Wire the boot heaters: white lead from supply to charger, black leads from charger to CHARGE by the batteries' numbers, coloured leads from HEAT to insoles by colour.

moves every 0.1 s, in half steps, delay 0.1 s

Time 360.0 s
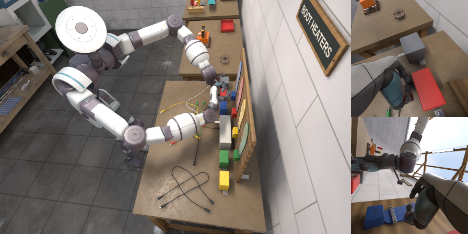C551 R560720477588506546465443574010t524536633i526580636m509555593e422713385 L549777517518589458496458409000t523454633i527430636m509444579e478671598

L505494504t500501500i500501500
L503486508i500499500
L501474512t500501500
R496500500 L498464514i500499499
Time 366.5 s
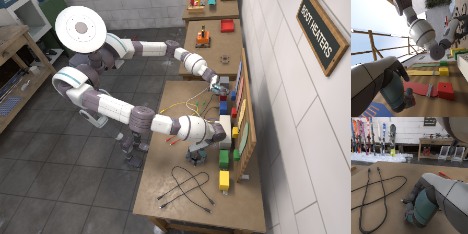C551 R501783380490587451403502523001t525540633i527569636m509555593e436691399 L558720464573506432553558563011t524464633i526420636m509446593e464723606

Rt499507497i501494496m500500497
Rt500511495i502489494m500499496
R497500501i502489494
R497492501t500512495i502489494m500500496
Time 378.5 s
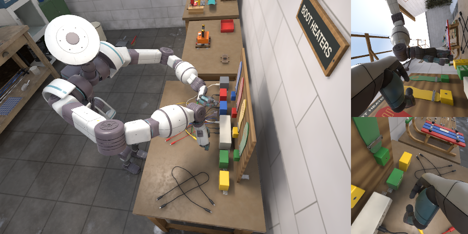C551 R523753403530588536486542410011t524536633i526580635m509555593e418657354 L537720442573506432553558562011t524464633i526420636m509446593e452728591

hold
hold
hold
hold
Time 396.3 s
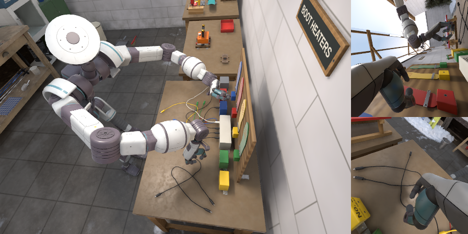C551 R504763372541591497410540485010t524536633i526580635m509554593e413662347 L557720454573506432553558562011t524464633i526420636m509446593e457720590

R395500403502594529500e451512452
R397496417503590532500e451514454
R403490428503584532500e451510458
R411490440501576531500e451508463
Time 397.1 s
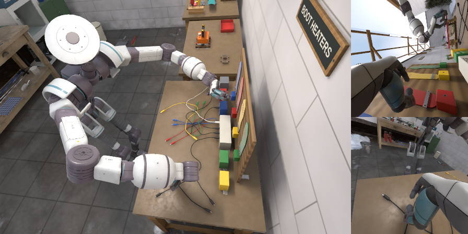C551 R465761343487598483440506580010t524536633i526580635m509554593e393665329 L557720454573506432553558563011t524464633i526420636m509446593e457720590

R473492486501522513500
R485496493501512507500
hold
hold
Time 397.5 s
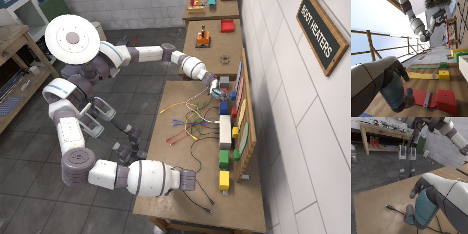C551 R460759341478597487452501587010t524536633i526580635m509554593e389666326 L557720454573506432553558563011t524464633i526420636m509446593e457720590

hold
hold
R495506498
R490512493
R482522487500502500500
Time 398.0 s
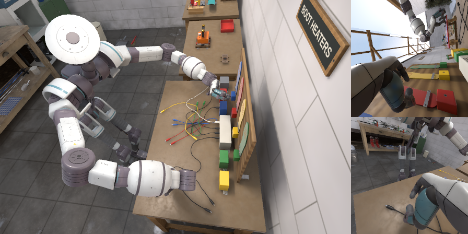C551 R459760341478597487451501587010t524536633i526580635m509554593e388666326 L557720454573506432553558562011t524464633i526420636m509446593e457720590

R478528486500504500500
R476534485500504500500
R478534486500504500500
R480536487
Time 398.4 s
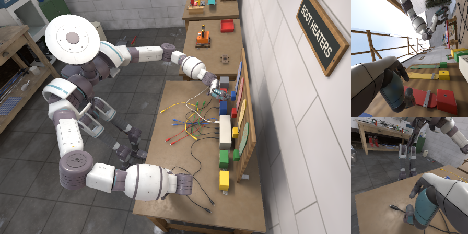C551 R455765338477596487453501588010t524536633i526580635m509554593e385668324 L557720454573506432553558562011t524464633i526420636m509446593e457720590

R482536487500502500500
R482538487e485534489
R483538488e483534490
R483540488
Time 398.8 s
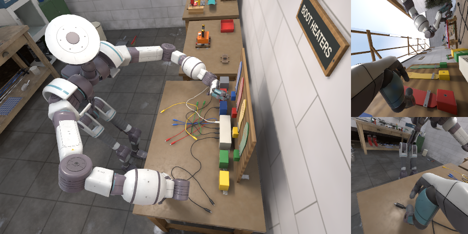C551 R452772336477596487454501589010t524536633i526580635m509554593e383673322 L557720454573506432553558562011t524464633i526420636m509446593e457720590

R487538490
R489538495
R493532497
R496524498
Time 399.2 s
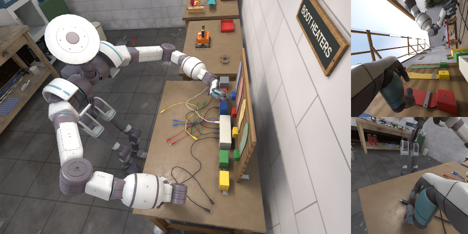C551 R449781334477596487455501589010t524536633i526580635m509554593e381678321 L557720454573506432553558563011t524464633i526420636m509446593e457720590

R498516499
R500508500
hold
hold
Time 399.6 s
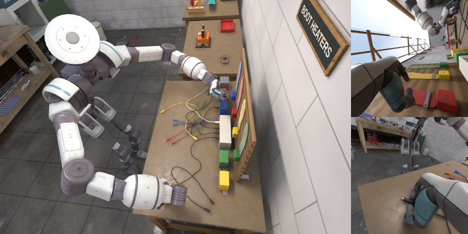C551 R448784333477596487455501589010t524536632i526580635m509554593e381680321 L557720454573506432553558562011t524464633i526420636m509446593e457720590

Rt500500501
Rt500501501i500499500
Rt500504501i501496501
hold
Ri500495500
Ri500495500
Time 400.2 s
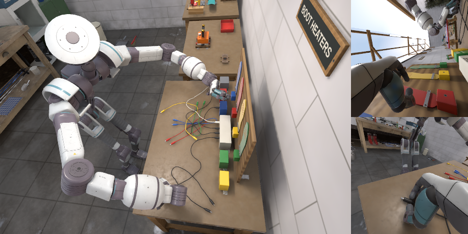C551 R448784333477597487455501589007t525538633i527577635m509554593e381680321 L557720454573506432553558562011t524464633i526420636m509446593e457720590

Rt499502500i500495500
Rt499502500i500495500
Rt499503500i500495500 L500500500
Rt500503501i501495500
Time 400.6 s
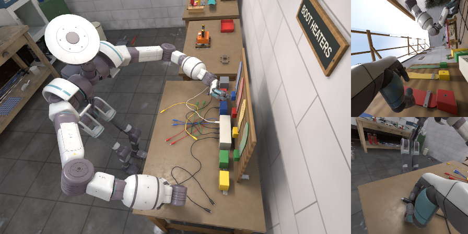C551 R448784333477597487455501589003t525540633i527572635m509554593e381680321 L557720454573506432553558562011t524464633i526420636m509446593e457720590

Rt500499501i500499500
Rt500504499i501497498m500500498
Rt501508496i502493495m500499496
R498504499t501512495i502489494
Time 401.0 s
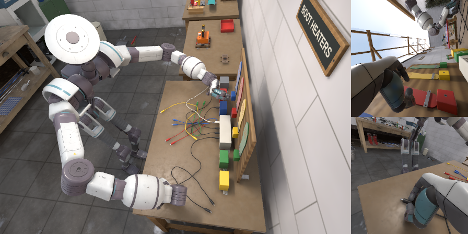C551 R448784333477596487455501589001t525541633i527570635m509554593e381680321 L557720454573506432553558562011t524464633i526420636m509446593e457720590

R500494500m500500496
R499482502t501511496m500500496
R500466500t501510497i502491496m500500496
R500456500t501506498i501494497m500500496
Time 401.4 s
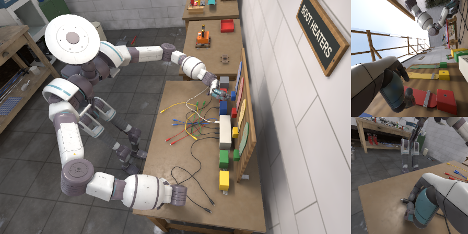C551 R448782333477596487455501589000t524542632i527568635m509554587e381679321 L557720454573506432553558563011t524464633i526420636m509446593e457720590

R500456500t501504499i501495498m500500496
R500462500m500500496
R500480500m500500496
R500492500t501505498m500501497
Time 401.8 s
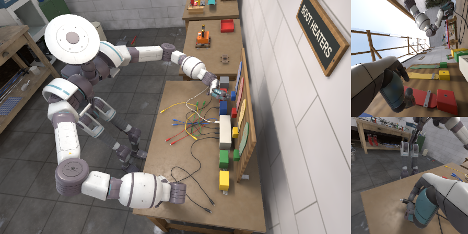C551 R448774333477597487454501589000t524542633i528569635m509554582e379675320 L557720454573506432553558562011t524464633i526420636m509446593e457720590

R500500500
hold
R500496500500498500500m500501499
R502478501498484499500 L498500490
R505456504495466498500e512462508 L496500480
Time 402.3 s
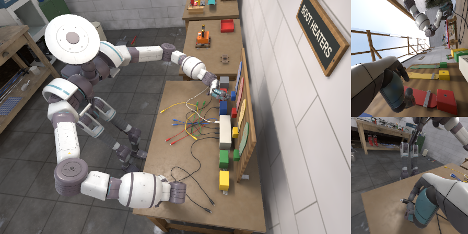C551 R448773333477596487454501589000t524542633i528569635m509555579e378675320 L557720454573506432553558563011t524464633i526420636m509446593e457720590

R511434509494448495500e517446512 L495500467
R514422513492434492500t501507497i501493496e512438512 L495500458
R520426513493426490500t501508497i501492496 L493500451
R520438513493424490500t502509496i502491495 L492500448
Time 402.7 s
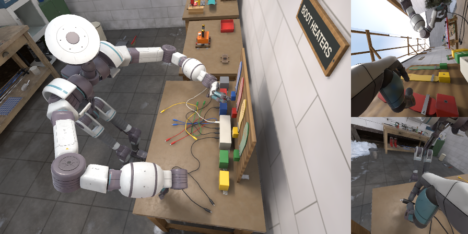C551 R450761334487596477428507569000t524542633i527569635m509555579e380665321 L556720448573506432553558562011t524464633i526420636m509446593e459721587

R523450512494424489500t502511495i502490494 L492500448
R526456511497422488500t502512495i502489494e493454506 L493500447
R527464512499422487500 L492500448
R529466513501422487500t502512495i502488494 L492500450
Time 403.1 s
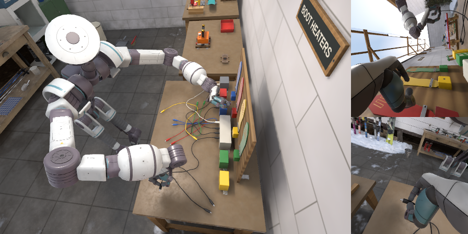C551 R456750336510596472404516521000t524543632i527568635m509556579e380656323 L555720438573506432553558562011t524464633i526420636m509446593e461725580

R527472512504424486500 L492502450
R530476511504424486500 L492500448
R535480511506424487500e462482487 L491498448
R538486513508422488500e464486488 L492500448
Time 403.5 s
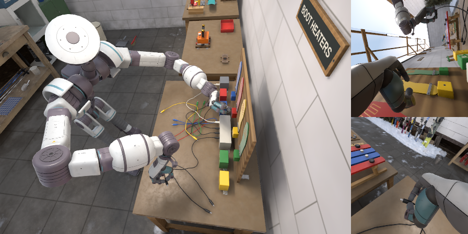C551 R463744340531594485409526468000t524543633i527568635m509555579e374651321 L554720427573506432553558562011t524464633i526420636m509446593e464728572

R544490513511422490500 L494502449
R548494515513424490500 L494500449
R559500515513424490500 L492500448e511508461
R571510518514428493500 L492500448e509508460
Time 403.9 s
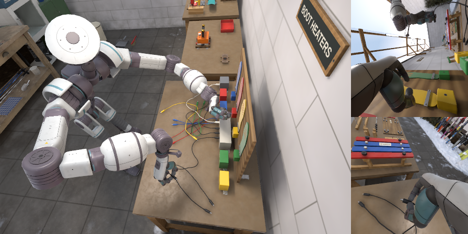C551 R472741344539591511441534427000t524543633i527568636m509555579e368650319 L552720417573506432553558562011t524464633i526420636m509446593e466730564

R592524524511446494500 L492500448e509510460
R609542527509468495500 L494500449e507512459
R614562529503486497500 L495502452e505512459
R609574525 L496500450e505510459
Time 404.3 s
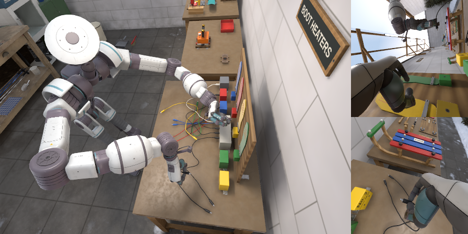C551 R489745349533589532474541413000t524543633i527568636m509556579e375655321 L550720406573507432553557563011t524464633i526420636m509446593e468732556

R599588518 L493500451e506508457
R589598511 L490502449501500498500e504510456
R575596505 L493498453e503508460
R560592503 L493500457e503506464
